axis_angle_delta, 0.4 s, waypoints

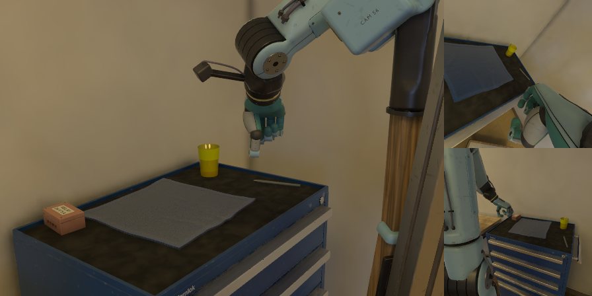R 418 338 207, 0 0 -100, 98 -22 0, 12, tips 17 27 106, 18 65 107, 6 43 74, -10 40 66, -21 39 59. Camera -412 508 449, 96 -12 -26, -13 -99 -1

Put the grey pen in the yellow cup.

position: 14.1 -7.0 -3.8; rotation: 0.01 0.02 -1.00 6.0; gripper: 1.1; thumb: 0.0 0.2 0.0; index: 0.0 0.1 0.0; middle: 0.0 0.1 0.0; ring: 0.0 0.0 0.0; little: 0.0 0.0 0.1
